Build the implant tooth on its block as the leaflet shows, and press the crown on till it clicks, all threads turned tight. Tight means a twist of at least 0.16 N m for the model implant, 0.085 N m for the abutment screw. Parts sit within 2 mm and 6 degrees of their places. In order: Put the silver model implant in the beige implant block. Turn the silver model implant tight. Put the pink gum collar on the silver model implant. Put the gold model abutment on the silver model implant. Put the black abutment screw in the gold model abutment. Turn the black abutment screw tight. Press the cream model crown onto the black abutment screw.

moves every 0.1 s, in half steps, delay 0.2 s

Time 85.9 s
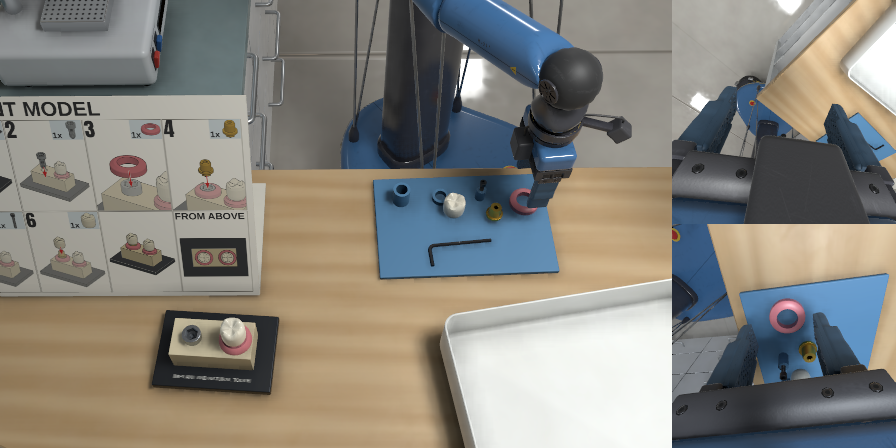C559 R572748410500600500510500401059e528699476 L653697388500600500417500444094e635662462

R498506499
R497514497
R495520496
R495526496
R496530499
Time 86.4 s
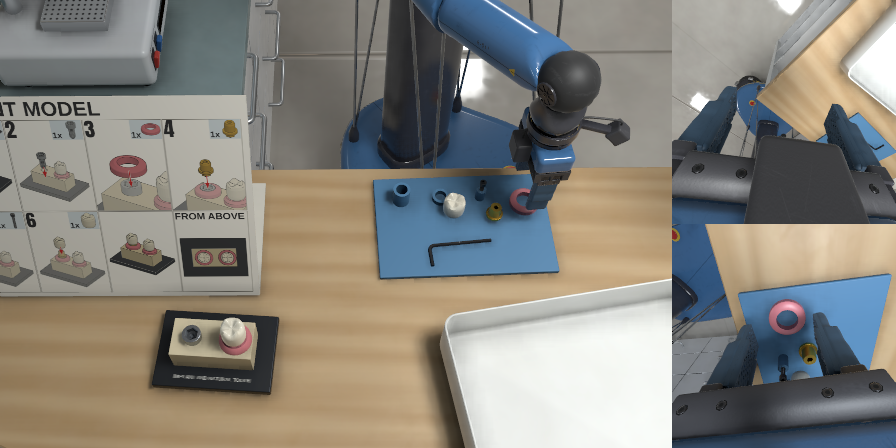C559 R572750409500600500510500401059e528699476 L653697388500600500417500444094e635662462

R498528499
R500522500
R500516500
R500510500
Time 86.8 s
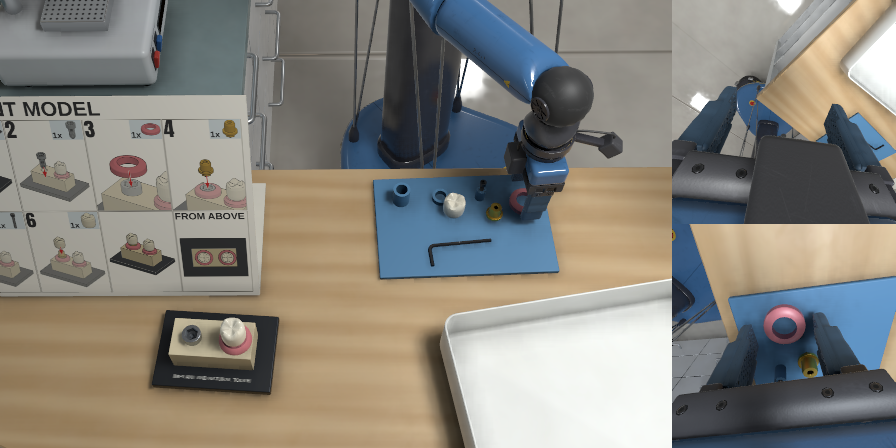C559 R571756409500600500510500401059e528699476 L653697388500600500417500444094e635662462

hold
hold
R500498500500500500460
R500498500500500500460
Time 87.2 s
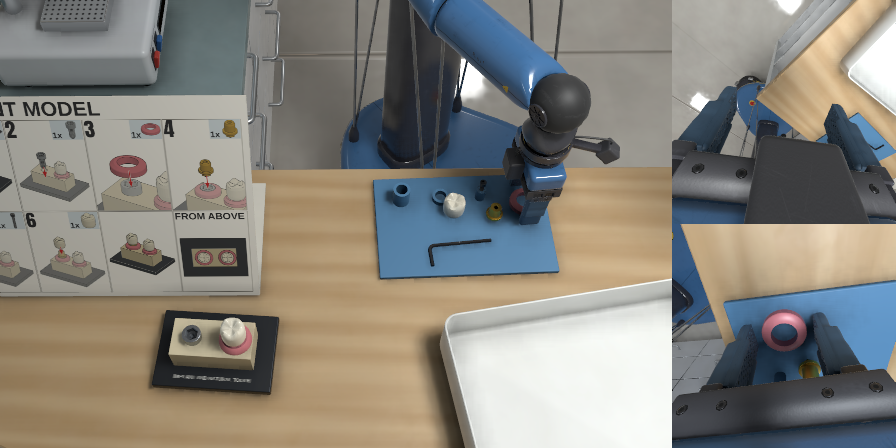C559 R571758409500600500510500401059e528699476 L653697388500600500417500444094e635662462

R500500500500500500460
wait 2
R500498500500500500460
R500498500500500500490
R499498502500500500490
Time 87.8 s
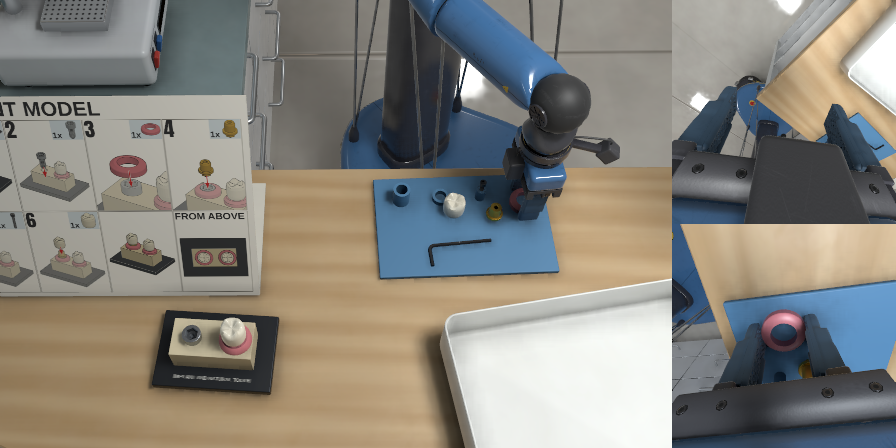C559 R571758409500600500510500401043e528699476 L653697388500600500417500444094e635662462

R499500502500500500490
hold
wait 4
R500484500
R496468499
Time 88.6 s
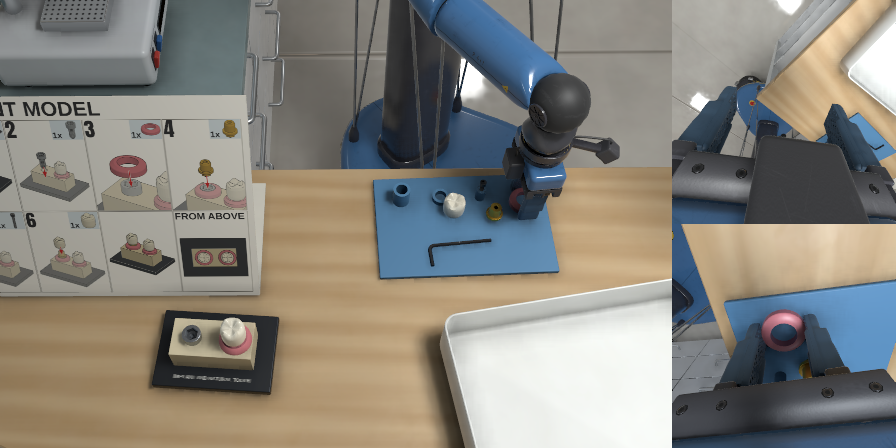C559 R571758409500600500510500401042e528699476 L653697388500600500417500444094e635662462

R482454491
R464446483
R439450469
R418460456
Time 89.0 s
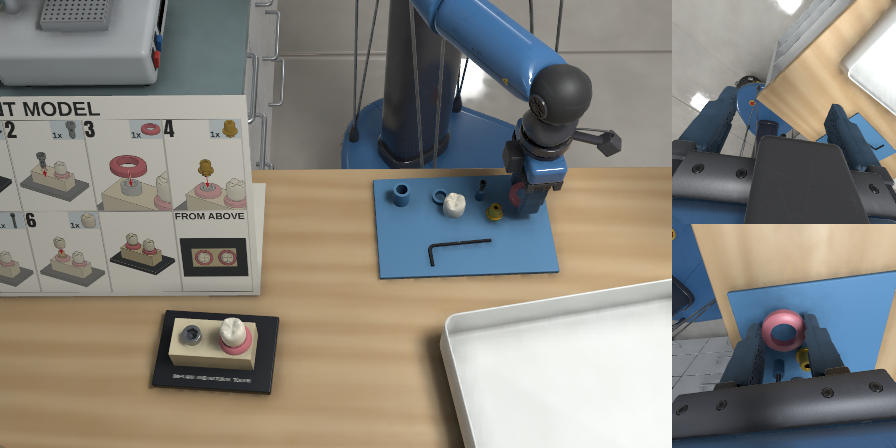C559 R569752408500600500510500401042e528699476 L653697388500600500417500444094e635662462

R409470446
R406476439
R406482434
R407484430499502502500
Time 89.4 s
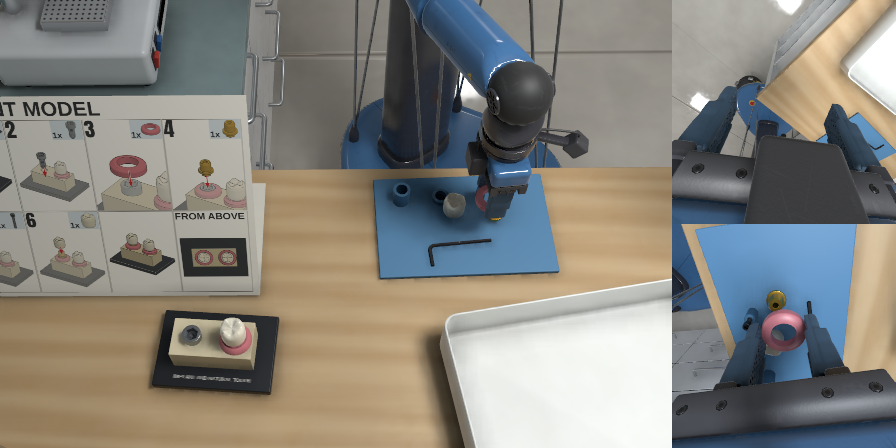C559 R550742397501600500510500401042e530699472 L653697388500600500417500444094e636662462

R411484426
R415484421
R414482420
R412482424
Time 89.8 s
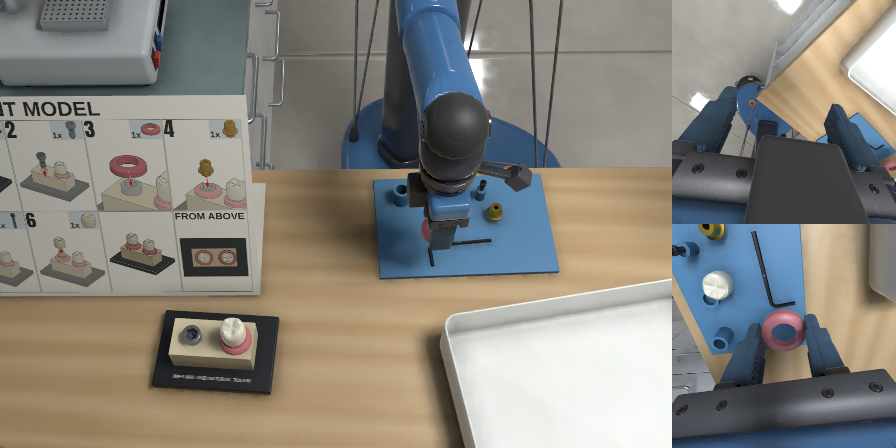C559 R533739384501600500509500400042e530698461 L653697388500600500417500444094e636662462

R408480429499502502500
R403480435
R399480446
R395480456
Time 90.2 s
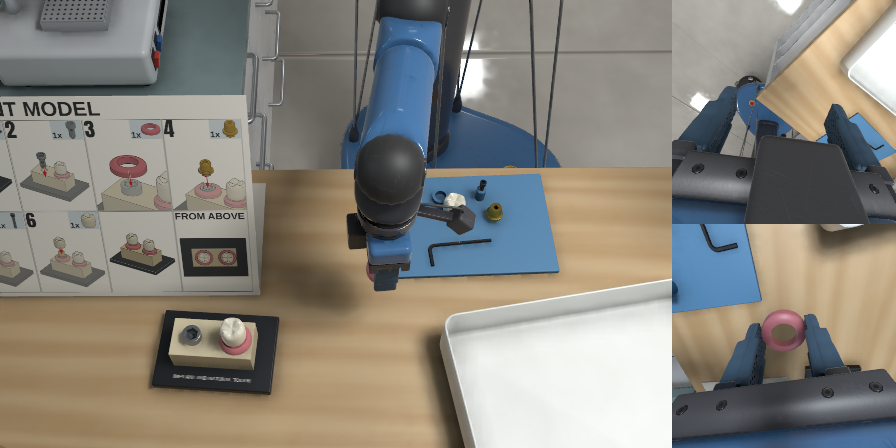C559 R513735367500600500508500400042e525694443 L653697387500600500417500444094e636662462

R392480463
R390482469500502500500
R387488474
R388496479
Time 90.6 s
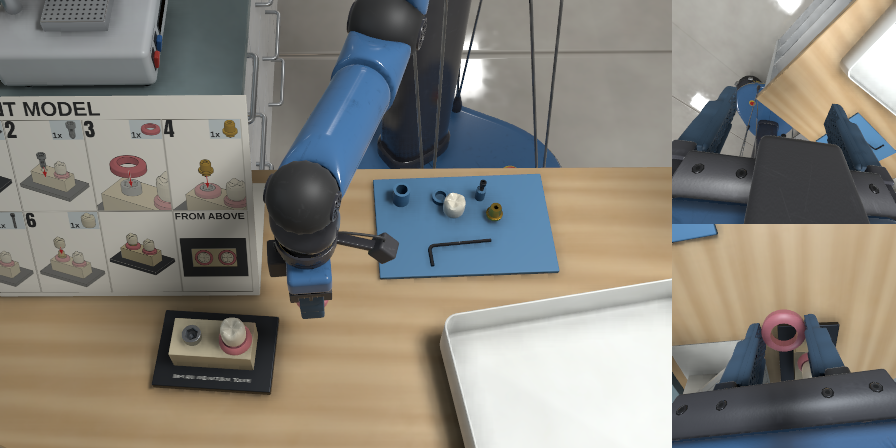C559 R490730356500600500508500400042e515687430 L653697387500600500417500444094e636662462

R395506484
R405518485
R426534490
R450544495
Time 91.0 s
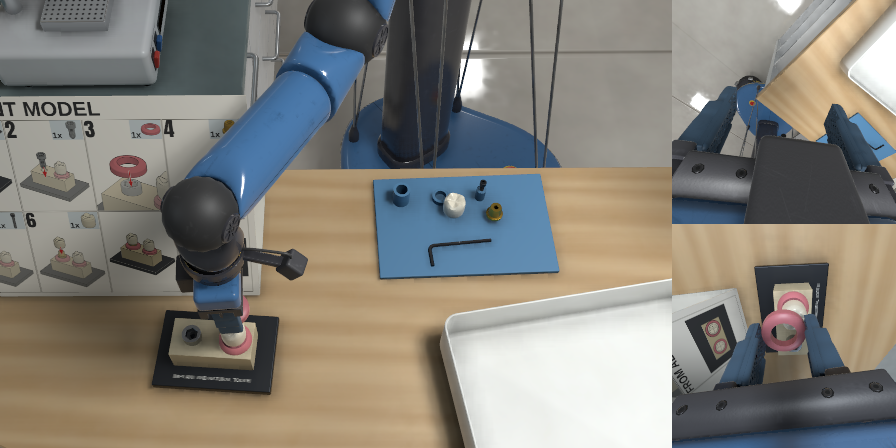C559 R465730351501600501507501400042e502678421 L653697387500600500417500444094e635662462

R475542497
R492534499
R500520500
R502508501
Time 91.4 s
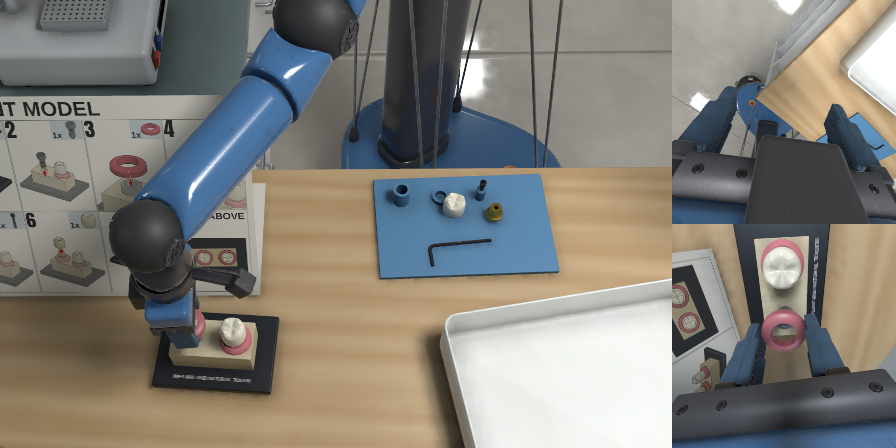C559 R453738350501600501507501400042e495671417 L653697387500600500417500444094e635662462

hold
hold
hold
R501500498
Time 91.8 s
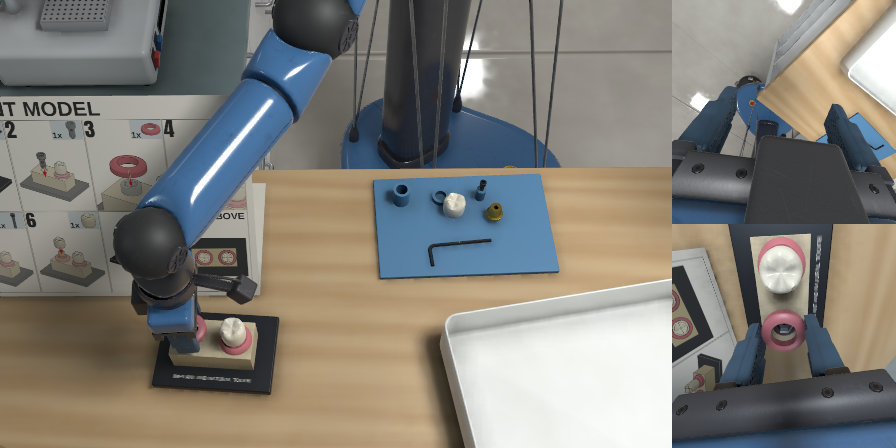C559 R453741350500600500507500400042e495670417 L653697388500600500417500444094e636662462

R503504499
R502506501
R502508501
R500508500
R500508500
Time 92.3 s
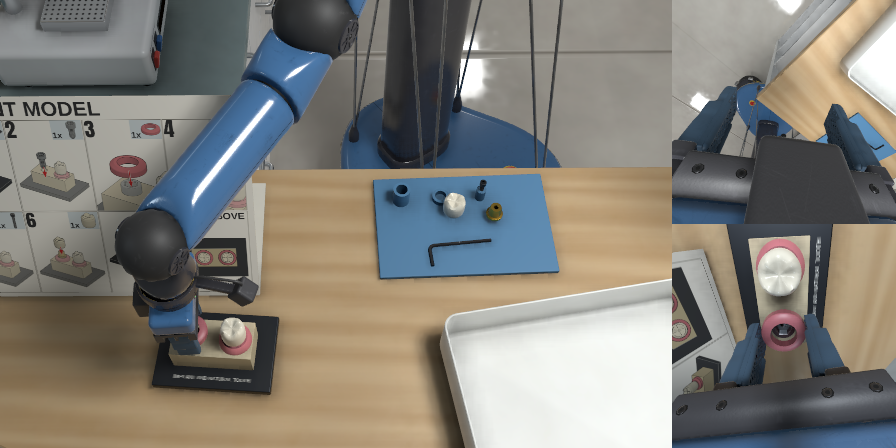C559 R453742350500600500507500400042e495670416 L653697387500600500417500444094e635662462

R499510502
R501514503
R500500500
hold
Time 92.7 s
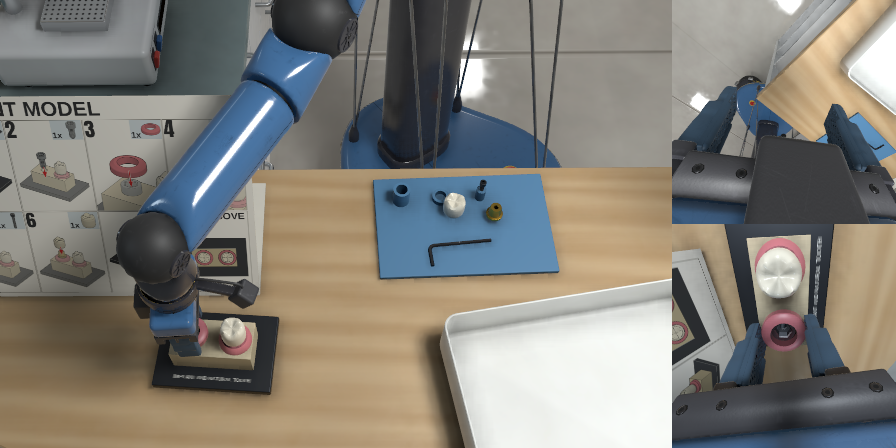C559 R453744350500600500507500400042e495670416 L653697388500600500417500444094e635662462

hold
hold
hold
hold
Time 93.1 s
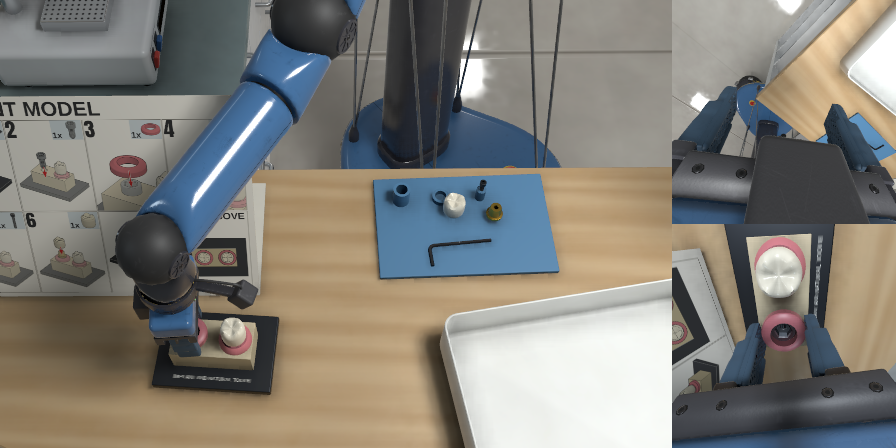C559 R453744349500600501507501400042e495670416 L653697387500600500417500444094e635662462

R502498501
R502496501
R502494501
R502492501
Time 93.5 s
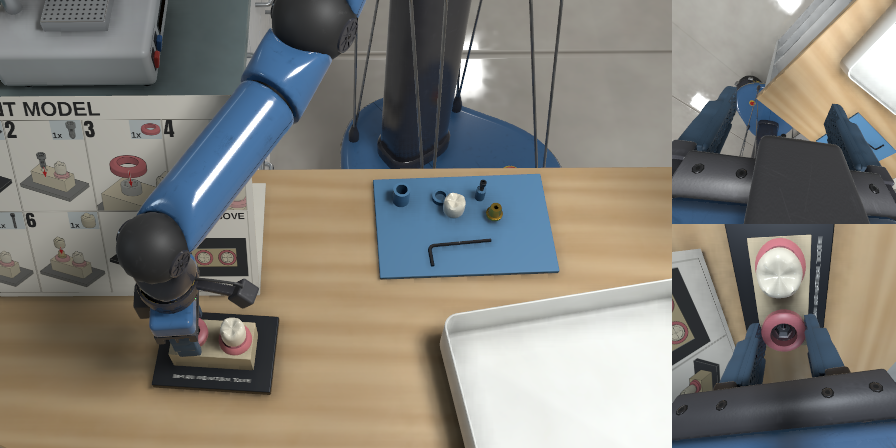C559 R453743350500600500507500400042e495670416 L653697388500600500417500444094e635662462

R501494503
R501500503
R500506500
R500508500
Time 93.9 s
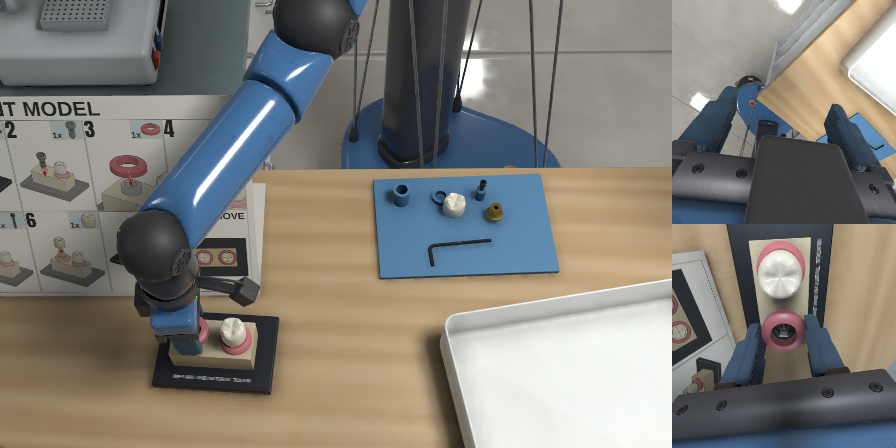C559 R454742350500600500507500400042e495671417 L653697388500600500417500444094e635662462

R500508500
R500510500
R500500500
hold
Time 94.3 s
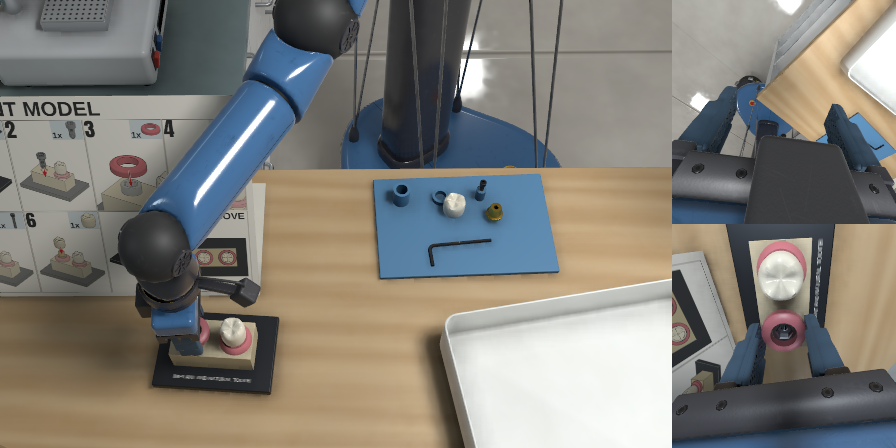C559 R454743350500600500507500400042e495670416 L653697388500600500417500444094e635662462

R498500499
hold
hold
hold
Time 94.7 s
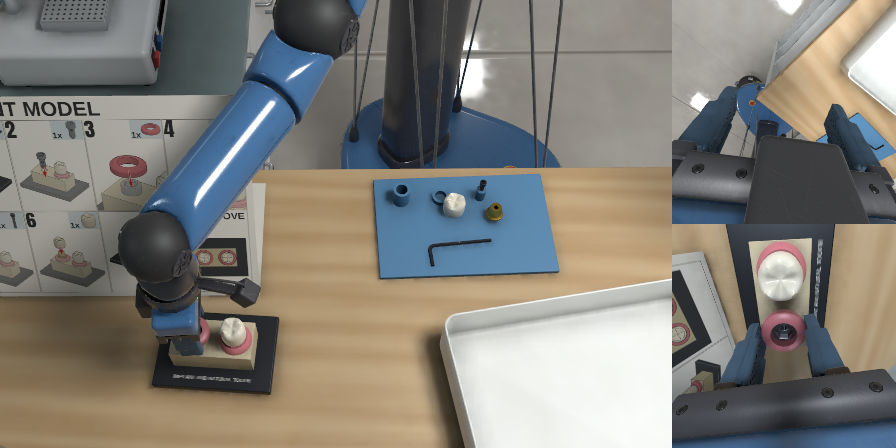C559 R454743350500600500507500400042e495671416 L653697387500600500417500444094e635662462

hold
hold
R500502500
hold
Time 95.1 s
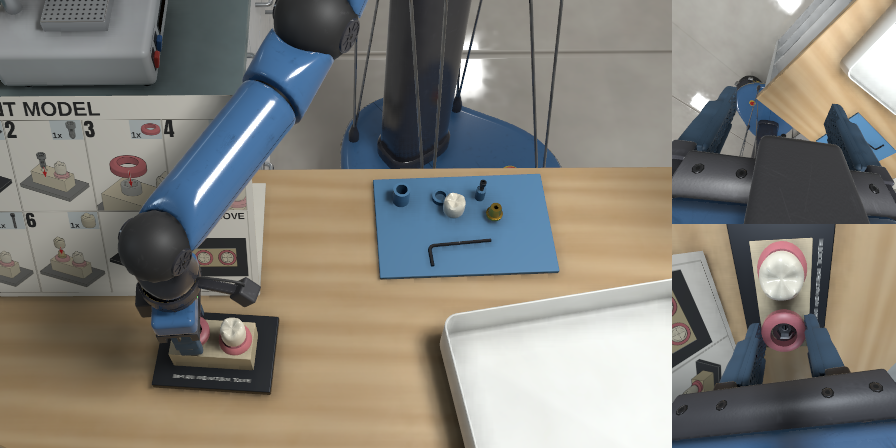C559 R454743350500600500507500400042e495671416 L653697388500600500417500444094e635662462

hold
R502504501
R501502503
R499502502
R497504501
R497504501500502500500
R496502499
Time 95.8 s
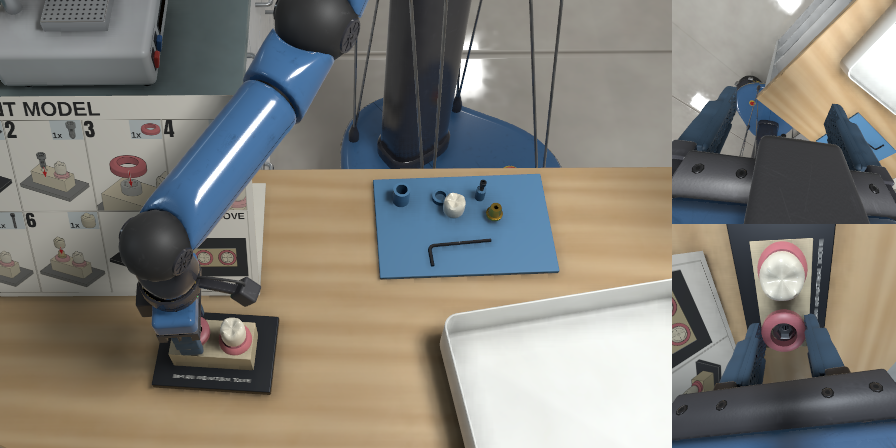C559 R454743350500600500507500400042e495671417 L653697388500600500417500444094e635662462

R496502499500500500500
R499504497
hold
R504502500
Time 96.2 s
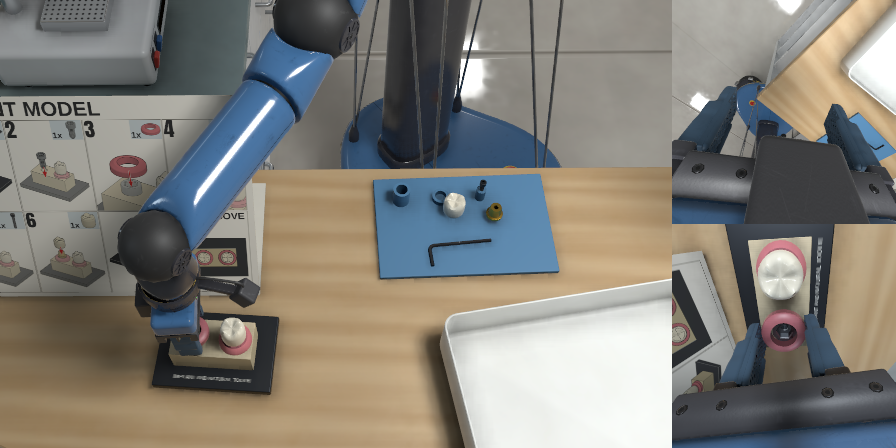C559 R453743350500600500507500400042e495670416 L653697388500600500417500444094e635662462

hold
R504500501
R503502503
R501502503
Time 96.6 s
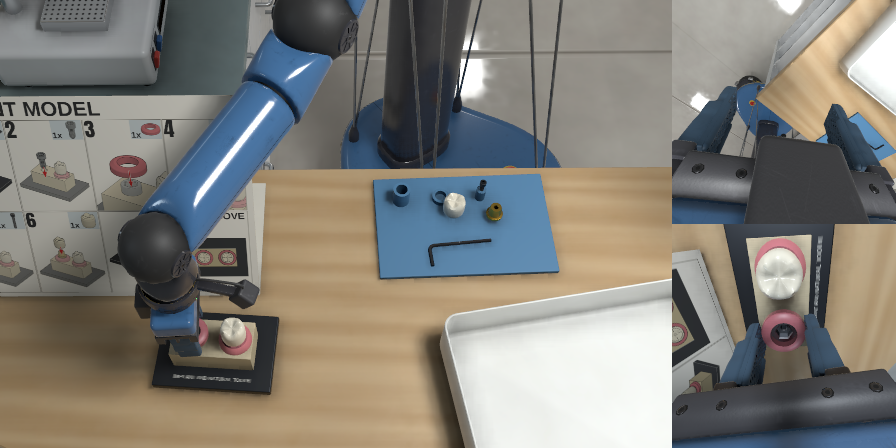C559 R453744350500600500507500400042e495670416 L652697387500600500417500444094e635662462

R502502501
hold
hold
hold
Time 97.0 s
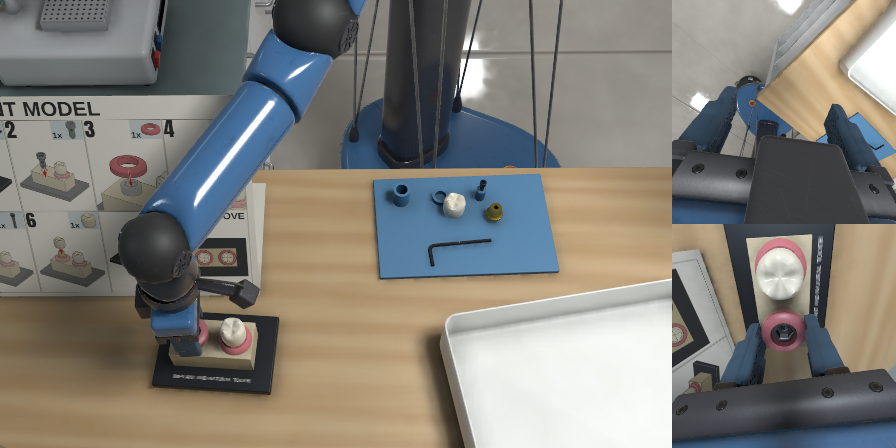C559 R453744350500600500507500400042e495670416 L653697388500600500417500444094e635662462

R504504501
R504506501
R504508501
R504508501
R504508501
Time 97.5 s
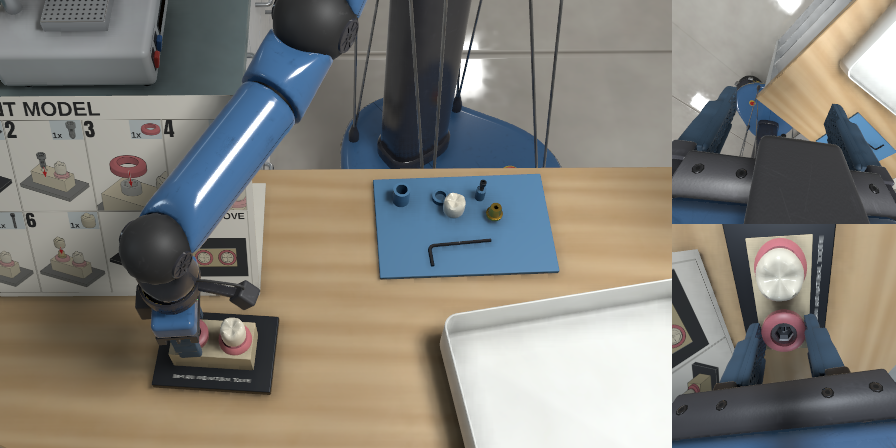C559 R453745350500600500507500400042e495670416 L653697388500600500417500444094e635662462

R504508501
hold
R500500500
R502500501
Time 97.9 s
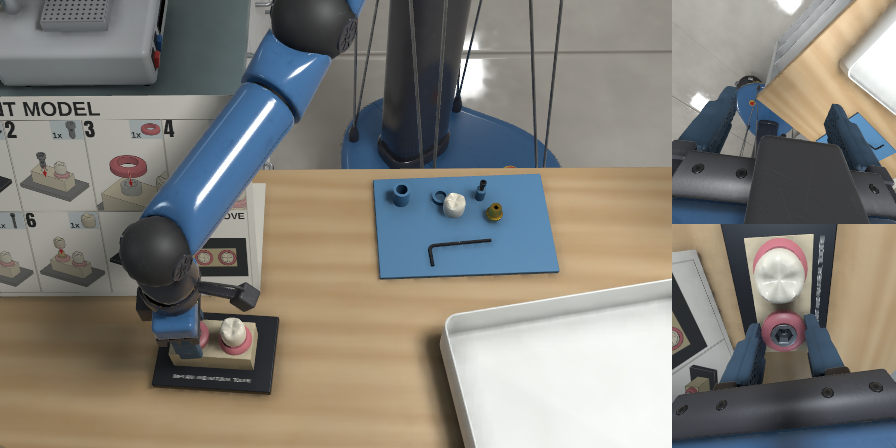C559 R453746350500600500507500400042e495670416 L653697388500600500417500444094e635662462

hold
hold
hold
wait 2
R504498501
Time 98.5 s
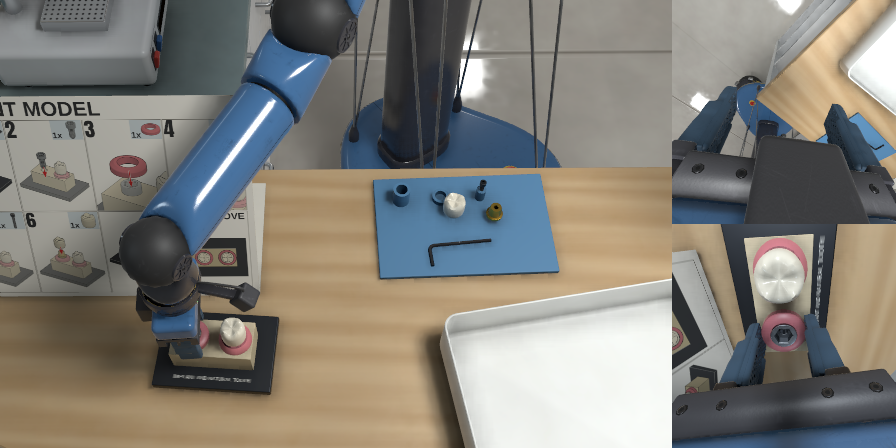C559 R453746350500600500507500400042e495670416 L653697388500600500417500444094e635662462

R504498501500500500512
hold
hold
hold
hold
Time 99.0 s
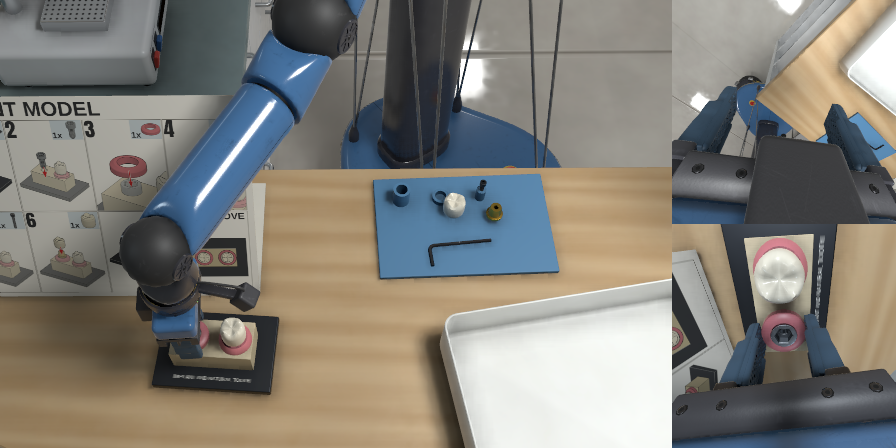C559 R453746350500600500507500400042e495670416 L653697387500600500417500444094e635662462

hold
R498496499
R498484499
R500470500
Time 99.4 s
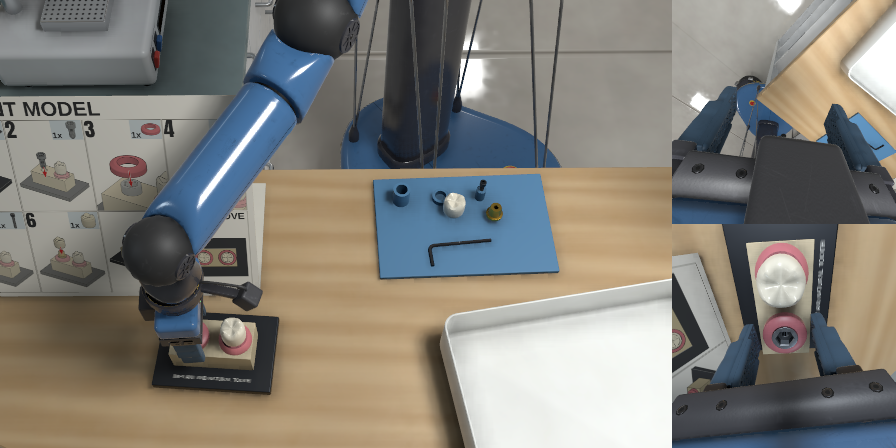C559 R454746350500600500507500400054e495670416 L653697388500600500417500444094e636662462

R510458502500502500500
R522448498500504500500
R545452496500504500500
R567464494500506500500
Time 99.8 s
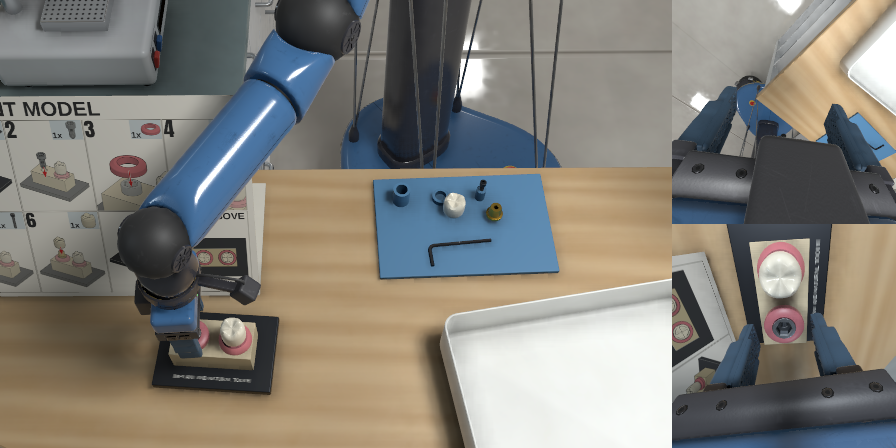C559 R455739350500600500506500400054e497673418 L653697387500600500417500444094e635662462

R590482495503508499500
R604494499501510498500
R612506506500512500500
R612512517500514500482
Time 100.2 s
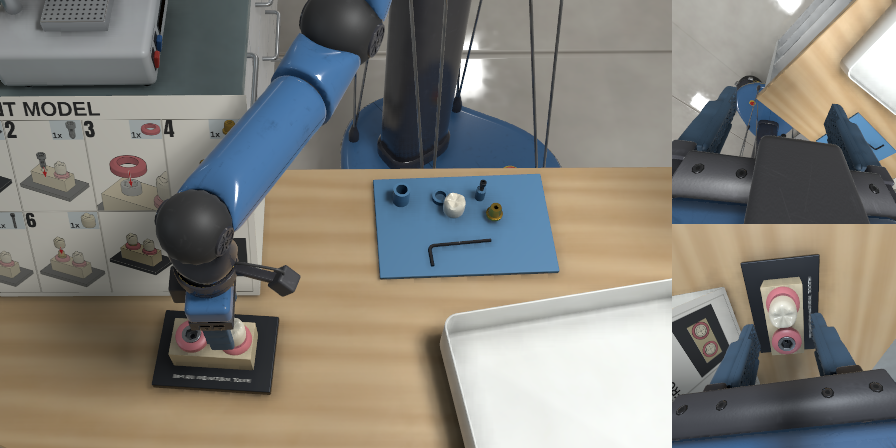C559 R471732348500600500501500400054e507680421 L653697388500600500417500444094e635662462

R608516532501516498500
R601516545501516498500
R595516559500516500500
R588516570500516500500
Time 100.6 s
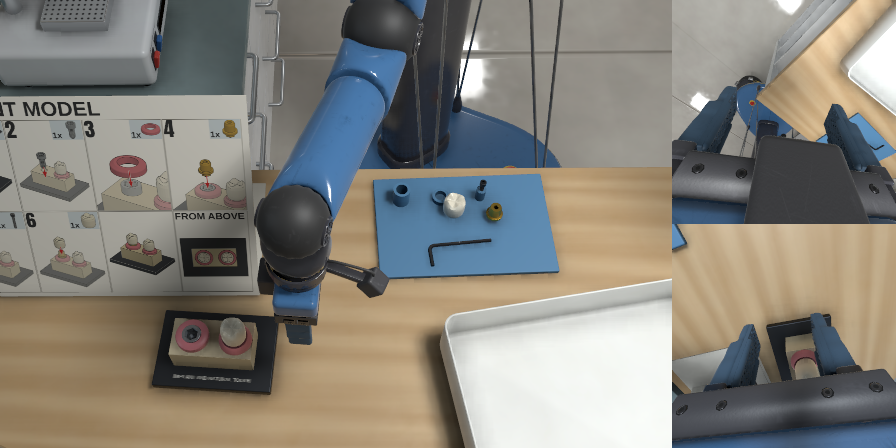C559 R493734352500600500491500400054e516686428 L653697387500600500417500444094e635662462

R581516578501516498500
R578516581501516498500
R580516580501516498500
R584514575501516498500
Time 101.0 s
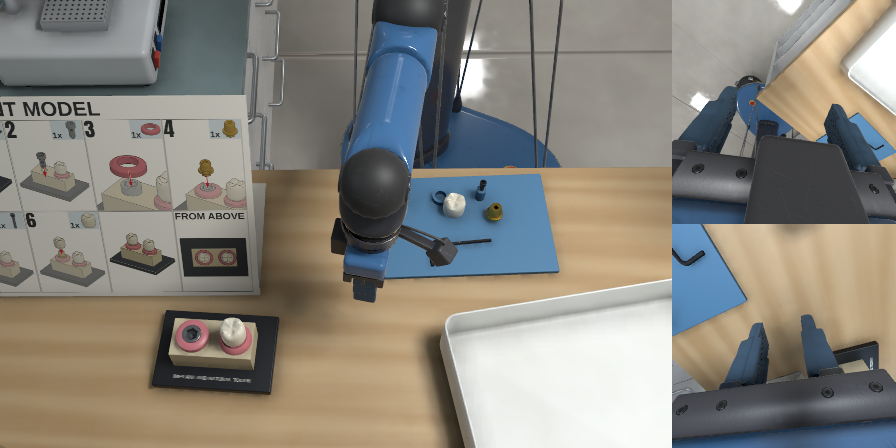C559 R513738367500600500478499402036e526694445 L653697387500600500417500444094e635662462

R586514569500514500500
R591516564500514500500
R592516561501512498500
R591514558501510498500
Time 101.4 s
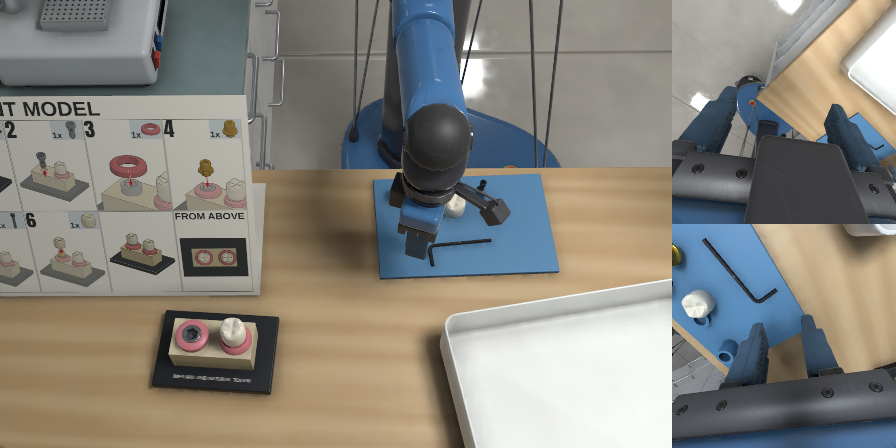C559 R532741384499600499467499406036e530698463 L653697388500600500417500444094e635662462

R581512552501508498500
R565510543501506498500
R546508531501504498500
R530506521
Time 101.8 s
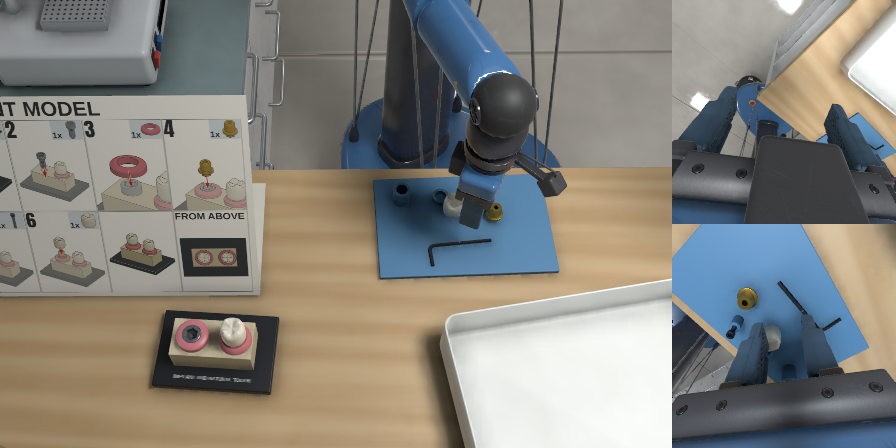C559 R551744397499600499459499409036e530699473 L653697388500600500417500444094e635662462

R517504511
R509502506
hold
hold
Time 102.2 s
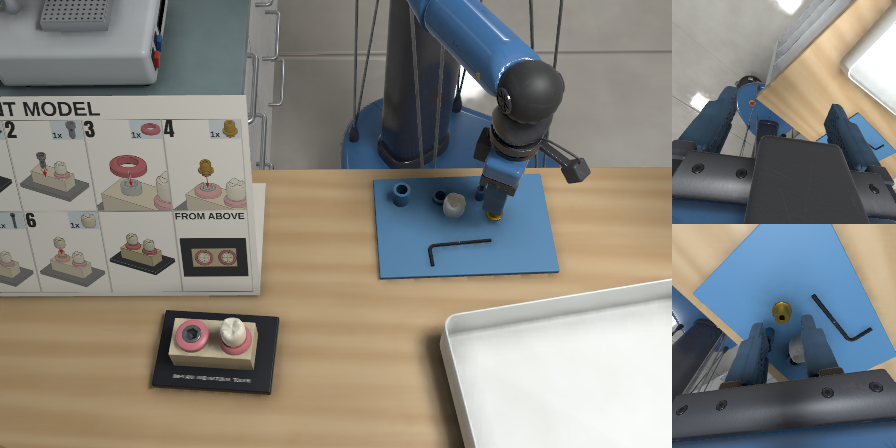C559 R559745403500600500457500410036e528699476 L653697388500600500417500444094e635662462

hold
R501506498
R501512498
R500520500
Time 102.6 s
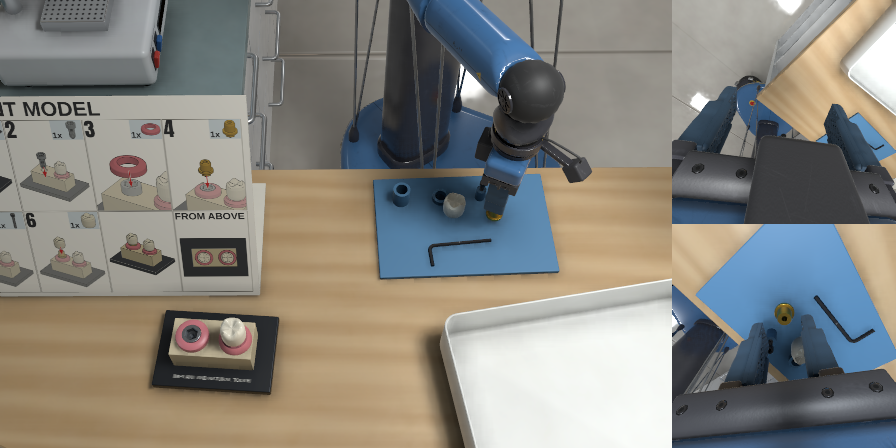C559 R559745403500600500457500410036e528699476 L653697388500600500417500444094e635662462

R500526500
R500528500
R499526502
R499520502
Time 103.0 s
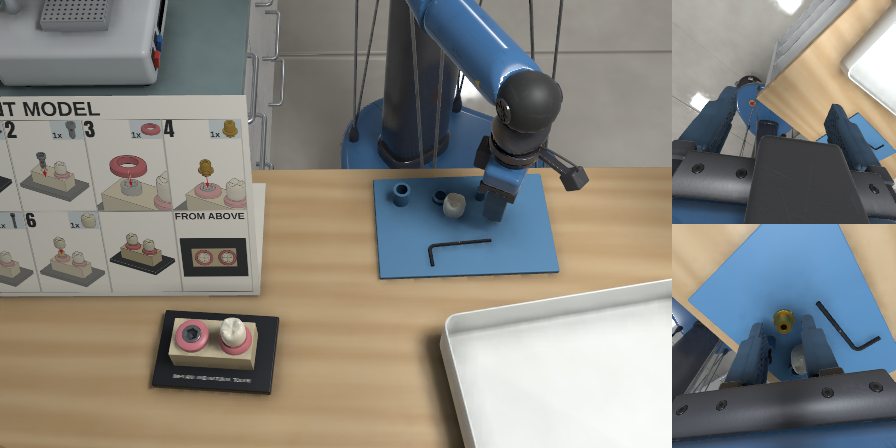C559 R559750403500600500457500410036e528699476 L653697388500600500417500444094e635662462

R500516500
R500508500
hold
R500500500500500500464
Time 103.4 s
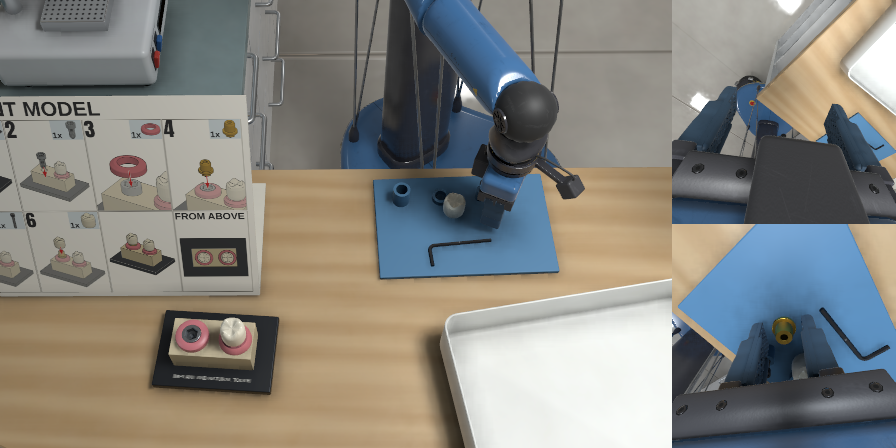C559 R559755403500600500457500410036e528699477 L653697388500600500417500444094e635662462

hold
hold
hold
hold
hold
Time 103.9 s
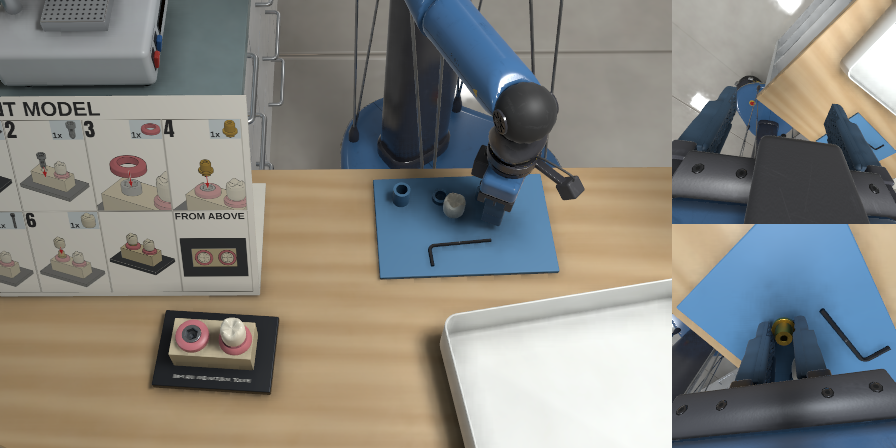C559 R559755403500600500457500409017e528699477 L653697388500600500417500444094e635662462

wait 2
R499486502
R494472498
R477470488
R455472478
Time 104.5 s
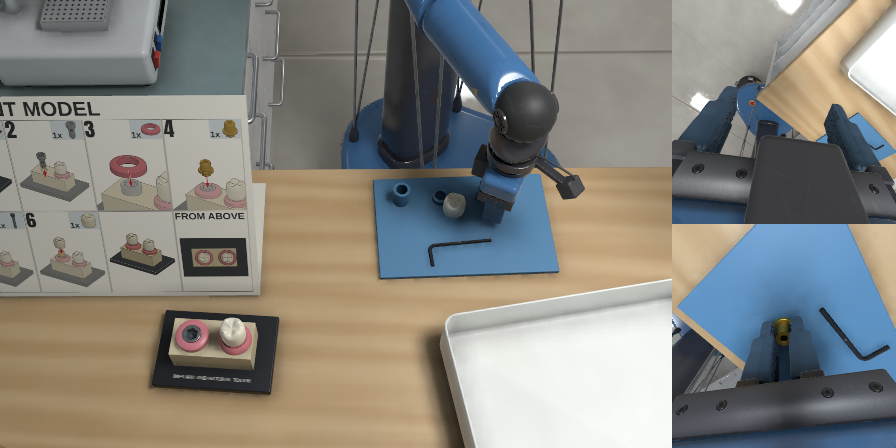C559 R559753403500600500457500409017e528699477 L653697387500600500417500444094e635662462

R435474463
R420476453
R411476449
R406476443501502503500
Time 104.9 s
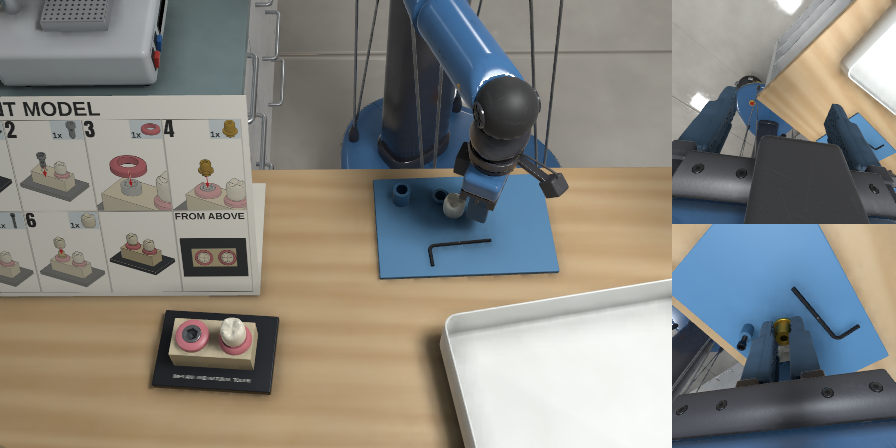C559 R550747398501600500457500409017e529699475 L653697388500600500417500444094e636662462

R407476441
R409476438499500502500
R412474435
R413470433
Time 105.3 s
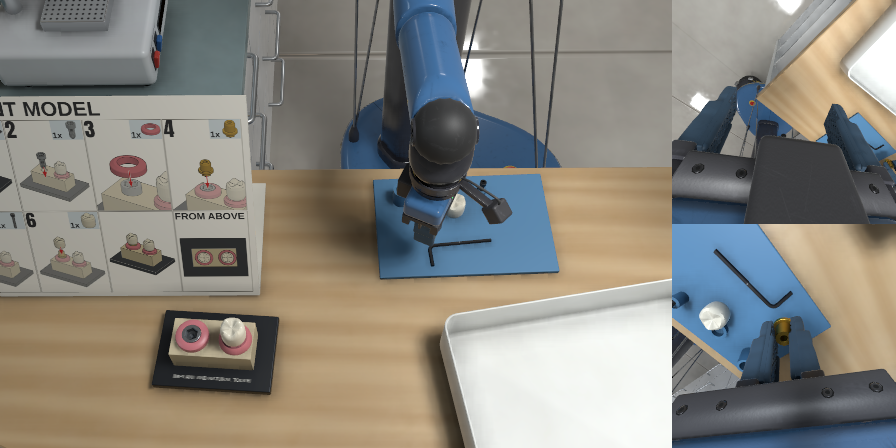C559 R527742384501600500457501410017e529698460 L653697388500600500417500444094e636662462

R413468433
R414470435
R410470440
R406472445
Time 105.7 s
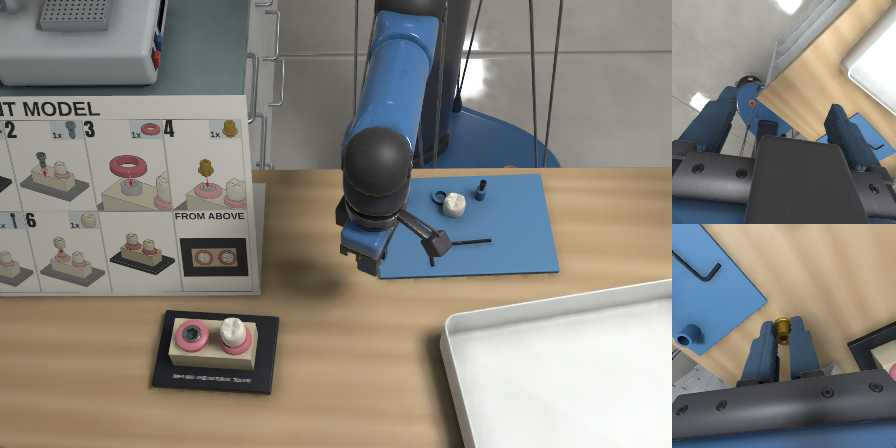C559 R508735369500600500457500410016e523693443 L653697388500600500417500444094e636662462

R403474452
R398478459
R395484466
R395490473499502502500
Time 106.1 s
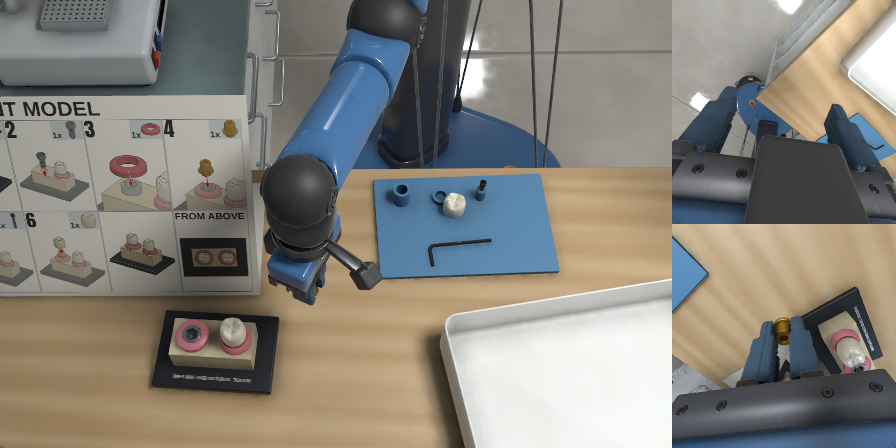C559 R489730358500600500457501410016e515688432 L653697387500600500417500444094e636662462

R399498479
R405508484
R426524490
R451534493
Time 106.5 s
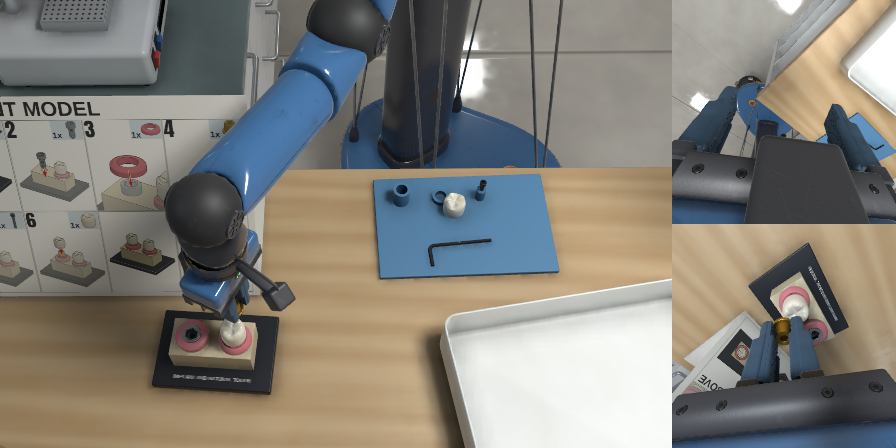C559 R466728351500600501456501410016e503678421 L653697387500600500417500444094e635662462

R474536496
R492530499
R500520500
R502508501
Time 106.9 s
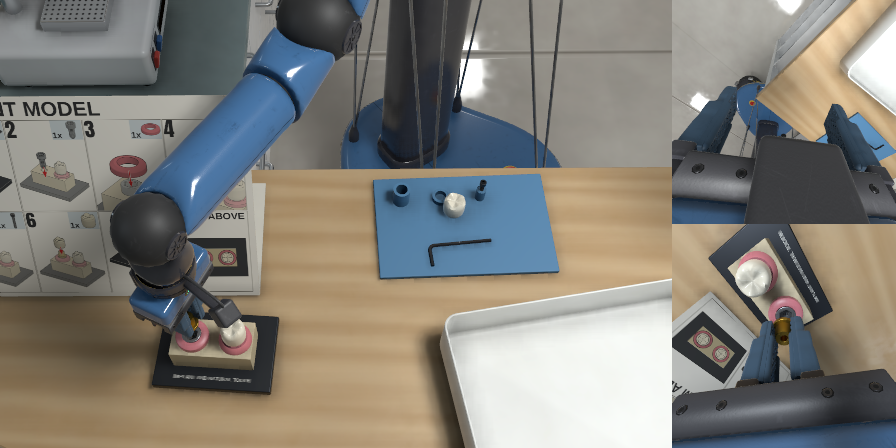C559 R453736350500600500456500410016e496671417 L653697387500600500417500444094e635662462

hold
hold
hold
R500502500
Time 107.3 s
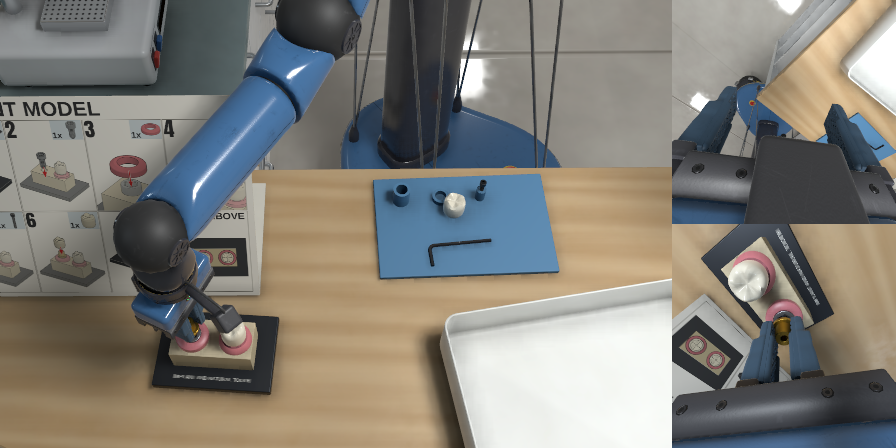C559 R453738350500600500456500410016e496672417 L653697388500600500417500444094e636662462

R500508500
R500510500
R500508500
R500508500
R499508502
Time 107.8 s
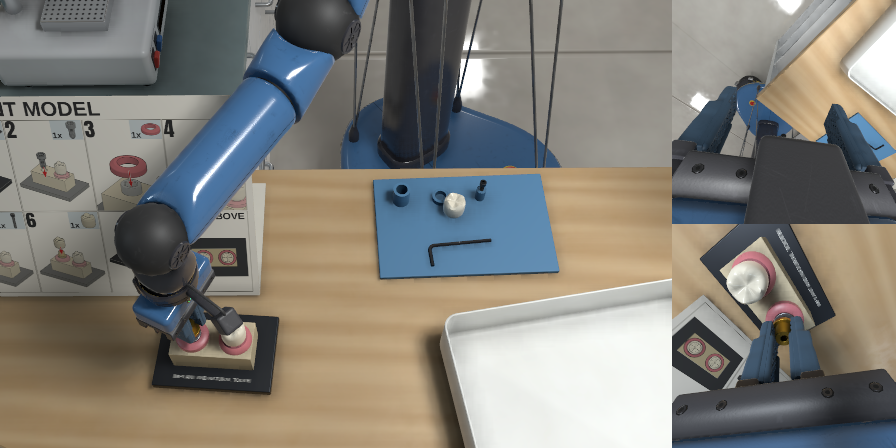C559 R453739350500600500456500410016e496671417 L653697387500600500417500444094e635662462

R499510502
R502512501
R500500500
hold
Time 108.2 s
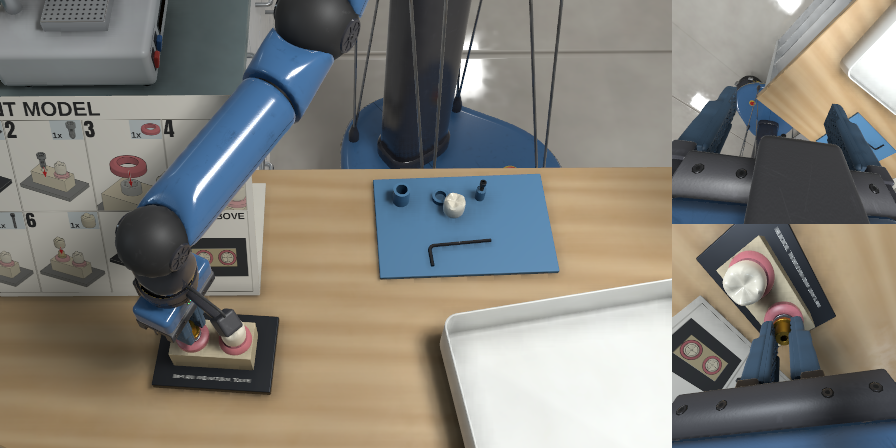C559 R453740350499600500456500410016e495671417 L653697388500600500417500444094e635662462

hold
hold
hold
hold
